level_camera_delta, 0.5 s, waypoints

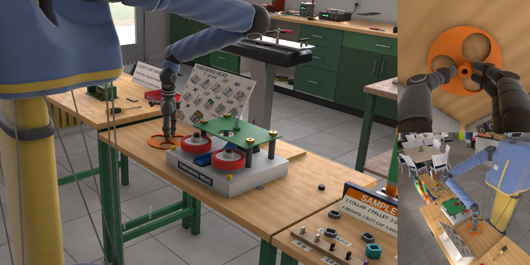R -113 752 1896, 0 100 0, 9 0 100, 33, tips 0 -28 175, 15 28 178, -15 28 177. Base. Camera 1548, 1 36 93, 100 -3 0

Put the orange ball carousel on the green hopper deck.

R500501500501500500492t500502501i500496500m500497500 B500500500
